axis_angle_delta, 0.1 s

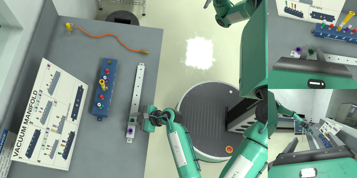R 370 -245 334, 28 96 -8, 91 -24 33, 110. L 562 264 83, 79 0 -61, 1 -100 0, 30. Base. Camera 505 548 1217, 6 -36 -93, -99 -16 0

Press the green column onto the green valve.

right position: 0.0 0.0 0.0
left position: 0.0 0.1 -2.4; rotation: 0.90 0.34 0.26 0.1
base: 0.0 0.0 0.0
